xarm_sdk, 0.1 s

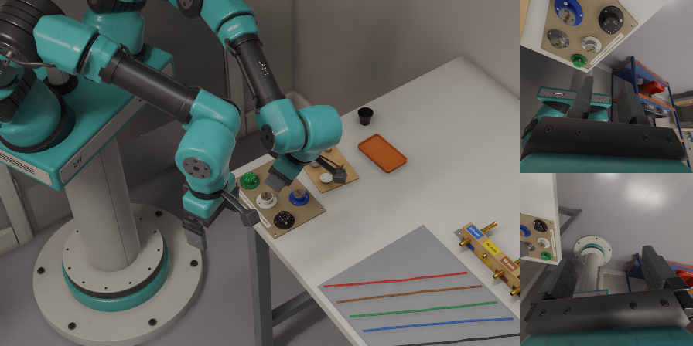R 675 -320 257, 0 0 -100, 0 -100 0, 94. L 670 -80 147, -41 -6 -91, 7 -100 4, 37. Camera 1308 -1092 1499, -37 55 -75, 85 53 -3
right.set_servo_cartesian([675.3, -320.1, 257.3, -180.0, 0.0, 0.0])
right.set_gripper_position(850)
left.set_servo_cartesian([670.1, -80.2, 147.4, 177.8, 24.7, 3.2])
left.set_gripper_position(338)

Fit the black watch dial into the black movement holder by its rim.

left.set_servo_cartesian([669.8, -80.6, 148.8, 177.8, 24.9, 3.2])
